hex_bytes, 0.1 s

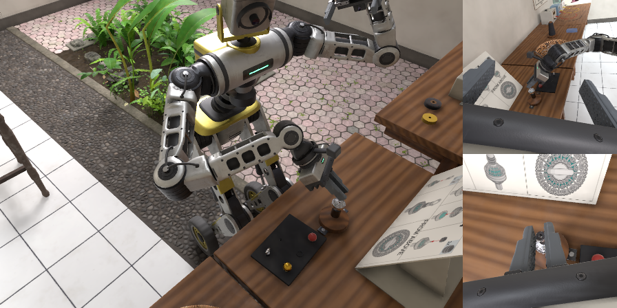R 257 709 557, 67 68 -30, -41 1 -91, 13. L 293 407 899, -39 19 -90, -80 41 43, 110. Base. Camera 835, -2 71 70, 100 2 0

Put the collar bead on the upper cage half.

7EC7FF814800800800EBD800800800800800800000800800800
